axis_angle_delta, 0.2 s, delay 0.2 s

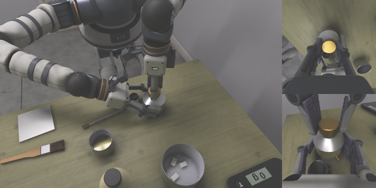R 500 -15 29, 28 87 -41, 95 -31 -1, 70. L 502 -11 87, 1 -1 -100, 89 -45 1, 36. Camera 842 -169 524, -60 20 -78, 35 94 -3

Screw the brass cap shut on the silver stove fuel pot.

right position: 0.0 0.0 0.0; rotation: 0.09 0.97 0.24 0.4; gripper: 6.1
left position: 0.0 0.0 -0.2; rotation: 0.01 0.01 -1.00 50.5; gripper: 2.7
